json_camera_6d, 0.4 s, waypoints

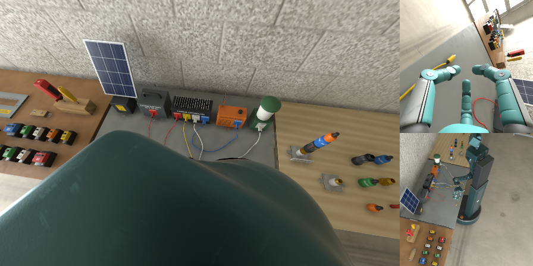R -250 209 674, -88 4 47, -5 -100 -2, 28, tips 0 -22 152, 19 11 152, -19 11 152. Base. Head 41 64. Camera 769, 0 -44 -90
{"arm": {"position": [-0.250, 0.209, 0.674], "rotation": [-0.469, 0.041, -0.882, -0.053, -0.998, -0.017], "gripper": 0.028, "thumb": [0.000, -0.022, 0.152], "index": [0.019, 0.011, 0.152], "middle": [-0.019, 0.011, 0.152]}, "base": [0.000, 0.000, 0.000], "head": [0.723, 1.120]}

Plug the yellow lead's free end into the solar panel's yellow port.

{"arm": {"position": [-0.252, 0.215, 0.673], "rotation": [-0.465, 0.040, -0.884, -0.061, -0.998, -0.013], "gripper": 0.028, "thumb": [0.000, -0.022, 0.152], "index": [0.020, 0.011, 0.152], "middle": [-0.019, 0.011, 0.152]}, "base": [0.001, 0.000, 0.001], "head": [0.722, 1.120]}
